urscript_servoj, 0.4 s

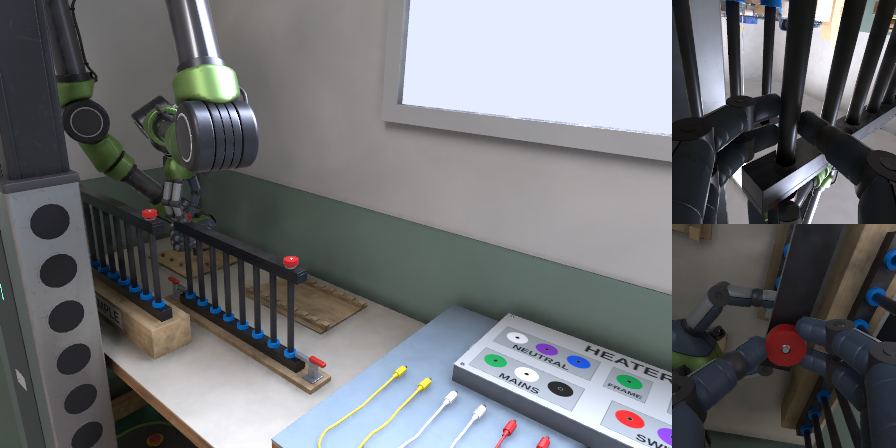R joints -73 -37 129 -33 -70 -122, 189 -54 250, -1 0 -100, -94 -34 1, 18, tips 0 -19 144, 12 16 146, -12 17 146. L joints -17 -2 47 95 -85 135, 190 -48 175, -76 -65 0, 65 -76 0, 8, tips 0 16 145, 12 -9 146, -12 -9 146. Torso joints 836. Base. Camera -420 -995 619, 73 59 -34, 64 -77 3
servoj([-1.2704, -0.6393, 2.2584, -0.5684, -1.2163, -2.1254]) # right
rq_move(219) # right
set_thumb([0.000, -0.019, 0.144]) # right
set_index([0.012, 0.016, 0.146]) # right
set_middle([-0.012, 0.017, 0.146]) # right
servoj([-0.2883, -0.0292, 0.8185, 1.6623, -1.4832, 2.3534]) # left
rq_move(239) # left
set_thumb([0.000, 0.016, 0.145]) # left
set_index([0.012, -0.009, 0.146]) # left
set_middle([-0.012, -0.009, 0.146]) # left
set_torso([0.836])
set_base([0.000, 0.000, 0.0000])

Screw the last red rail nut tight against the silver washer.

servoj([-1.3363, -0.4666, 2.1656, -0.6958, -1.8504, -1.4426]) # right
rq_move(249) # right
set_thumb([0.000, 0.003, 0.135]) # right
set_index([0.012, 0.000, 0.139]) # right
set_middle([-0.012, -0.001, 0.139]) # right
servoj([-0.2864, -0.0279, 0.8175, 1.6614, -1.4828, 2.3550]) # left
rq_move(255) # left
set_thumb([0.000, -0.009, 0.133]) # left
set_index([0.012, 0.006, 0.139]) # left
set_middle([-0.012, 0.012, 0.135]) # left
